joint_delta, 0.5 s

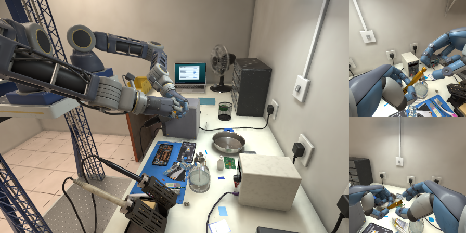R joints 68 77 56 123 -26 -19 -6, 686 -136 280, 18 72 -67, 98 -13 12, 26, tips 13 20 104, 20 59 105, 5 59 105, -9 33 55. L joints 43 103 73 116 26 -41 -63, 695 -90 228, 0 -69 -72, -100 -1 1, 1, tips 15 -27 90, 16 -44 91, 6 -37 53, -9 -36 47. Torso joints 723. Camera 813 -630 516, -21 87 -45, 98 20 -6

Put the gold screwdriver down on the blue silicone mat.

R713462621524466698519501t500500500i500500500m500501500r500500500 L472484476500489493481499t501493497i501507496m500500500r500500501
